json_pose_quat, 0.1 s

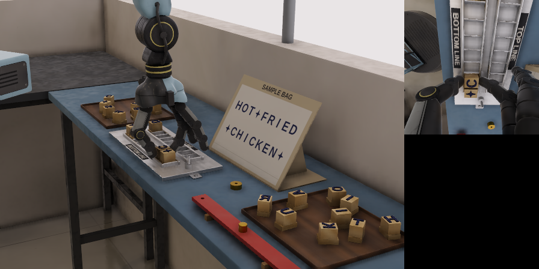R 406 -291 43, 3 -2 -100, 84 -54 3, 29, tips 0 -28 176, 30 95 176, 0 25 178, -30 95 176. Camera -701 -1039 535, 82 47 -33, 50 -87 0
{"arm": {"position": [0.406, -0.291, 0.043], "rotation": [0.016, 0.876, 0.481, 0.007], "gripper": 0.029, "thumb": [0.000, -0.028, 0.176], "index": [0.030, 0.095, 0.176], "middle": [0.000, 0.025, 0.178], "ring": [-0.030, 0.095, 0.176]}}

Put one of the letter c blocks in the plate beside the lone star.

{"arm": {"position": [0.406, -0.291, 0.046], "gripper": 0.035, "thumb": [0.000, -0.031, 0.176], "index": [0.030, 0.096, 0.176], "middle": [0.000, 0.027, 0.178], "ring": [-0.030, 0.096, 0.175]}}
